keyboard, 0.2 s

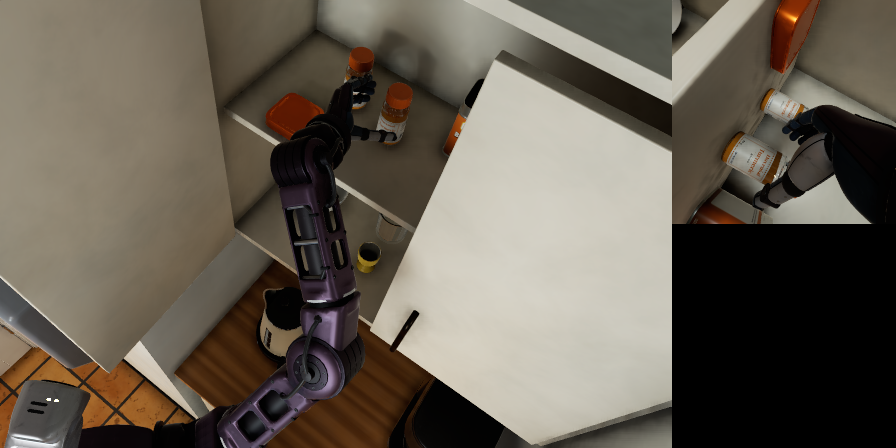R 119 581 545, 88 31 37, -39 0 92, 74, tips 13 -4 105, 18 83 105, 3 82 105, -10 83 102, -24 83 88. Camera 2359, 8 86 51, 100 -9 0

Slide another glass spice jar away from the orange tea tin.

> a7 r3 s31 e4
